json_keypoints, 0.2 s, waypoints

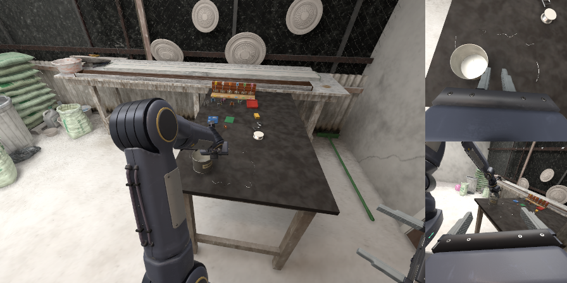R 439 -50 1058, 1 100 -7, 94 1 34, 110. L 484 494 922, 49 35 -80, 66 -75 7, 24. Camera 33 62 1473, 56 56 -61, 71 -70 0
{"right": {"points": [437.0, -169.7, 1066.4, 377.6, -50.7, 1035.9, 499.9, -49.3, 1080.0]}, "left": {"points": [425.5, 452.5, 1018.3, 498.2, 477.9, 923.7, 469.3, 510.9, 920.6]}}

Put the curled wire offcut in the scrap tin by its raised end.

{"right": {"points": [437.1, -169.7, 1066.3, 377.8, -50.6, 1035.7, 500.0, -49.3, 1080.0]}, "left": {"points": [421.5, 439.3, 1007.1, 501.6, 452.8, 915.5, 476.1, 494.5, 912.4]}}
